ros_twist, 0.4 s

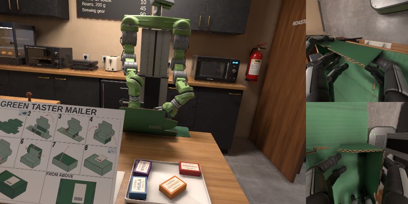R 524 -63 807, -24 -1 -97, -97 0 24, 71, tips 18 -45 146, 18 42 147, -18 42 146, -18 -36 146. L 521 72 811, 0 -64 -77, 0 77 -64, 53, tips 19 26 145, 18 -43 145, -18 -30 146, -18 26 146. Base. Camera 1579 86 1243, -96 -4 -28, -6 100 8

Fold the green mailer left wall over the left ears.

right_twist: {linear: {x: 0.001, y: 0.000, z: -0.001}, angular: {x: 0.00, y: 0.00, z: 0.00}}
right_gripper: {position: 0.073}
right_thumb: {thumb_x: 0.000, thumb_y: -0.006, thumb_z: 0.001}
right_index: {index_x: 0.000, index_y: 0.009, index_z: 0.000}
right_middle: {middle_x: 0.000, middle_y: 0.009, middle_z: 0.000}
right_ring: {ring_x: 0.000, ring_y: -0.010, ring_z: 0.000}
left_twist: {linear: {x: 0.096, y: 0.120, z: 0.038}, angular: {x: 0.12, y: -0.36, z: 0.01}}
left_gripper: {position: 0.039}
left_thumb: {thumb_x: 0.000, thumb_y: -0.027, thumb_z: -0.005}
left_index: {index_x: 0.000, index_y: 0.027, index_z: -0.001}
left_middle: {middle_x: 0.000, middle_y: 0.032, middle_z: -0.007}
left_ring: {ring_x: 0.000, ring_y: -0.038, ring_z: -0.008}
cmd_vel: {linear: {x: 0.000, y: 0.000}, angular: {z: 0.000}}
